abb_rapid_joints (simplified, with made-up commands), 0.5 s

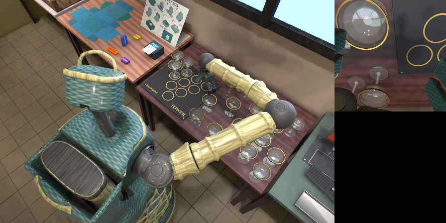R joints 110 37 68 111 92 78 -75, 715 -100 192, 14 -9 -99, 54 84 0, 112. Torso joints 568. Base. Camera -116 -419 1279, 42 33 -85, 57 -82 -3
MoveAbsJ [109.7,36.8,68.4,110.8,92.3,77.9,-75.5], v10, fine, tool0;
g_MoveTo 112.0;
Set_torso [568.5];
Set_base [0.0,0.0,0.0];

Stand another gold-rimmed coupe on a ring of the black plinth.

MoveAbsJ [109.5,40.4,67.0,113.7,91.8,76.8,-65.1], v80, fine, tool0;
